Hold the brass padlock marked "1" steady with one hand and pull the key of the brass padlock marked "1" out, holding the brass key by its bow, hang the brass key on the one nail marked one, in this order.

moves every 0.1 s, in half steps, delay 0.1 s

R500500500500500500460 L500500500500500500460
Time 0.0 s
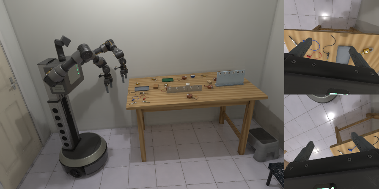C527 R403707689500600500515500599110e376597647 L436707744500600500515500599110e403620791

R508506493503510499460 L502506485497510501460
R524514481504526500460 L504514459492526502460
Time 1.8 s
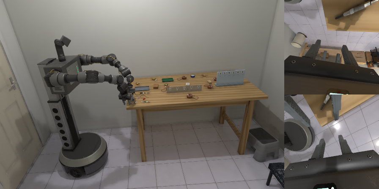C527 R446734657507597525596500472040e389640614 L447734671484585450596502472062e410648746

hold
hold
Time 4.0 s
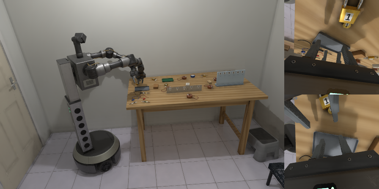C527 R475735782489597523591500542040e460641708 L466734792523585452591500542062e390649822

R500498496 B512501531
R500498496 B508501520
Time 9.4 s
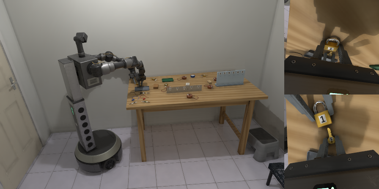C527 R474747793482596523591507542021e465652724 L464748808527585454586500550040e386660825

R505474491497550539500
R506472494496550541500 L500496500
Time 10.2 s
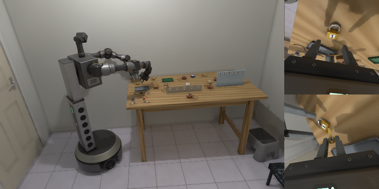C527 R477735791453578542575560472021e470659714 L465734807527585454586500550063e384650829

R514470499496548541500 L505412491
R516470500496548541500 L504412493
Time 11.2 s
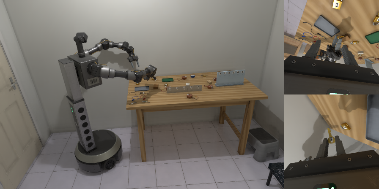C527 R488719791459547579469574440021e475677690 L467692804527585454586500551063e381623828

R530474500494548544500
R530474500495548543500
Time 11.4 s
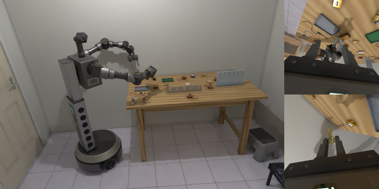C527 R492716791467543584446565446021e474682685 L467691804527585454586500551063e381622827

R530474500495548543500
R529474498496548544500
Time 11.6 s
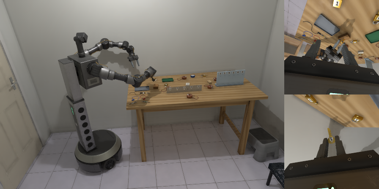C527 R495713791476540588428553456021e473686681 L467691804527585454586500550063e381622827

R529476498495548545500
R529478498494546544500
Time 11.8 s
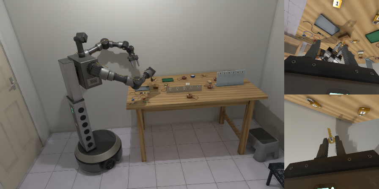C527 R498711791486538591413539470021e471690678 L467691804527585454586500550063e381622827

R526478498496542541500
R524482497497538535500
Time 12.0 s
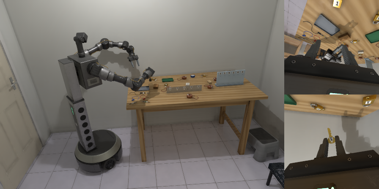C527 R502708790495539592404523485021e470693677 L467691804527585454586500550063e381622827

R518486496496532528500
R513490498497524521500
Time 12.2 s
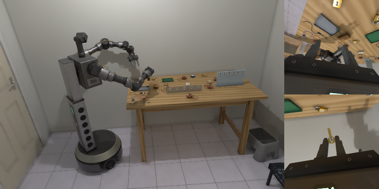C527 R504706790503540592400510500021e469694677 L467691804527585454586500550063e381622827

R507494499498512512500
hold
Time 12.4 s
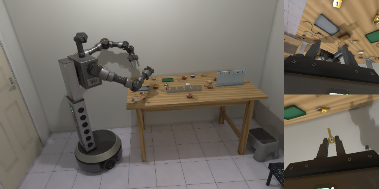C527 R506705790509542591400501509021e469695677 L467691804527585454586500550063e381622827

R500498500500500500500
hold
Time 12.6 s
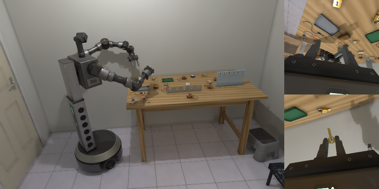C527 R506705790509542590401499510021e469694678 L467691804527585454586500550063e381622827

hold
B501500497
B501500493
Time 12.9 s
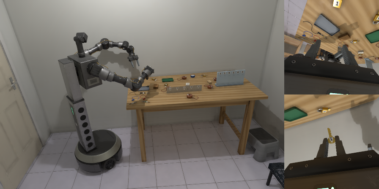C527 R506705790509542590401500510021e469694677 L467691804527585454586500550063e381622827

B501500487
B502500482
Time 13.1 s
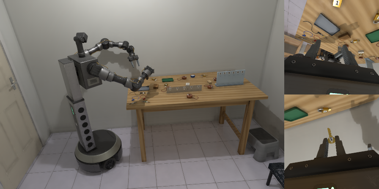C527 R507705788510542590401500512021e468694675 L468691803526585454587500549063e384622827

B503500477
R501500498 L501500498 B503500472
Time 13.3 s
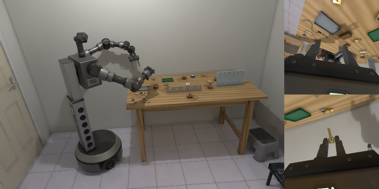C527 R509705784512542590401500514021e468694673 L470691800525585453588500548063e385622826

B503500467
B504500463
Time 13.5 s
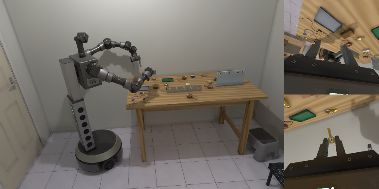C527 R512705778516542589402500518021e467694668 L474691795524585452590500544063e391622824

R499500497 B505500459
L501500498 B505500454
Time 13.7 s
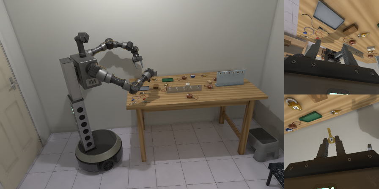C527 R516705768520542588403500523021e465694661 L479691787521585451592500539063e397622821

R501500498 L501500498 B505500449
B506500445
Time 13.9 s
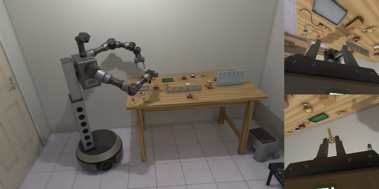C527 R520705756526542587404500529021e462694653 L485691778518585450594500533063e405622817

B507500440
B507500436
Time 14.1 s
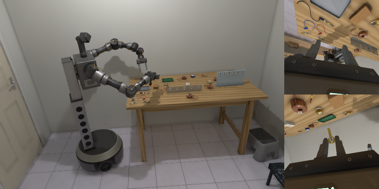C527 R524705742533542584407500537021e458694644 L491691766514585448597500525063e414622812

R500500500500502500500 B507500433
L499500497 B508500429
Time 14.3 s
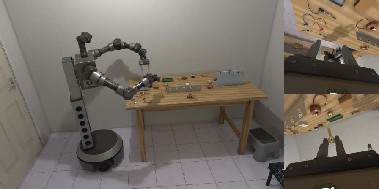C527 R527705725541542581411500545021e452694633 L496691752509585447599500516063e424622804

B508500426
R499500497 B508500423
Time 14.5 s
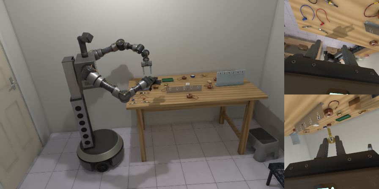C527 R529705706549542576416500555021e445695622 L500691736503585447600500506063e434622795

B509500421
B509500418
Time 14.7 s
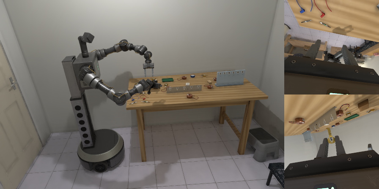C527 R528705685558542570423500564021e435695611 L503691718497585447600500495063e444622784

B509500415
B509500414
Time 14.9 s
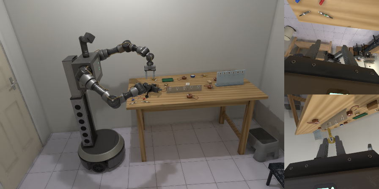C527 R524705657567542561433500574021e418695596 L504691694489585448598500480063e458622765

R498498499 L498498499 B510500413
B510500411
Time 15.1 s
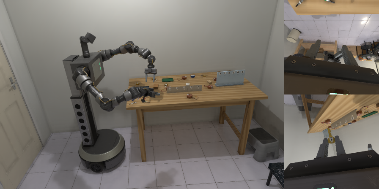C527 R519705640573542554440500580021e411695591 L503691679485585449596500471063e461622757

B510500409
B510500408
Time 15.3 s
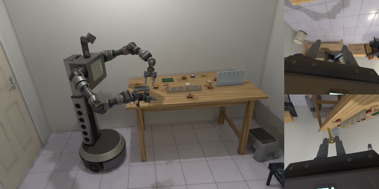C527 R510705618579542545451500587021e397695583 L499691658478585451591500459063e468622742

B510500408
B510500409
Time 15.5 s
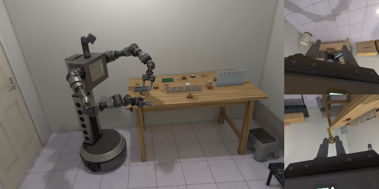C527 R498705597584542534463500593021e381695577 L492691638472585455585500448063e472622725

B510500409
B510500409
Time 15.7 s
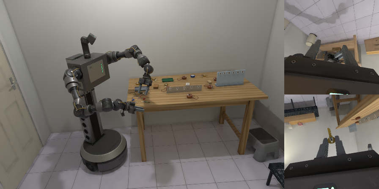C527 R483705577588542522476500597021e364695573 L482691619466585459578500437063e474622707

B510500410
B509500411
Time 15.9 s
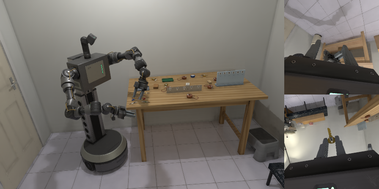C527 R465705560590542511488500599021e347695571 L471691601461585463569500427063e474622690

B509500414
B509500416
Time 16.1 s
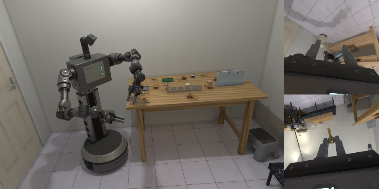C527 R446705545591542499501499600021e331695572 L457691585457585469559500419063e471622673

B509500418
B509500419
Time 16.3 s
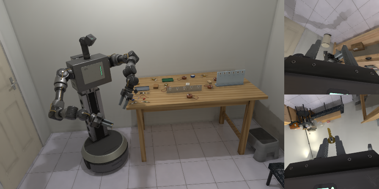C527 R427705534590542488513499599021e315695574 L442691572454585474549500413063e467622658

B509500422
B509500424
